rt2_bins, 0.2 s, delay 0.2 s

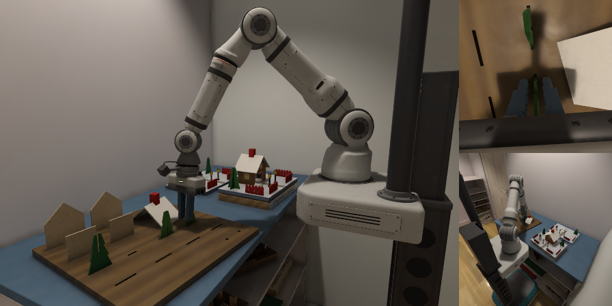R 474 290 53, 2 10 -99, 99 -14 0, 20. Base. Camera -17 958 387, 45 -88 -17, -89 -45 0

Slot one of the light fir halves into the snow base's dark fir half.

0 128 128 128 128 128 128 255 128 128 128
